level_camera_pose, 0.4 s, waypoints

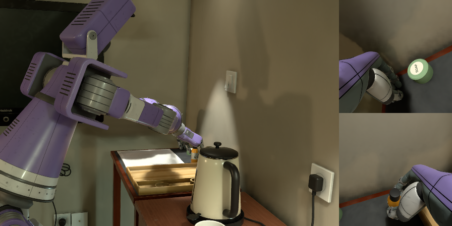R 134 474 1655, 14 87 48, 94 3 -34, 24, tips 15 26 124, 21 64 126, 4 65 125, -12 58 122. L 89 505 1856, -1 98 19, -84 9 -53, 7, tips 15 -33 125, 21 -55 126, 4 -56 126, -12 -57 122. Base. Camera 531, 1 18 98, 100 -4 0
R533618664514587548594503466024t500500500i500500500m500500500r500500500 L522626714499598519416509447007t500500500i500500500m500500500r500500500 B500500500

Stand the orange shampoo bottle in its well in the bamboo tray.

R533618664514587548594503466009t502514497i499490497m500496498r500501500 L522625714499598517417509445017t500505500i500488500m500492500r500491500
